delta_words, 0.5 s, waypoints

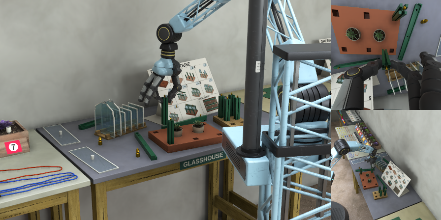R -5 612 2065, -7 100 -3, -90 -8 -44, 14, tips 0 -19 174, 30 98 175, 0 18 177, -30 96 176. Base. Camera 792, 0 31 95, 100 1 0

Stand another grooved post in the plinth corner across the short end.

R left 37 down 21 near 13 tipaway 0 close 14t500530484i500500500m500454471r500500500 B500500500
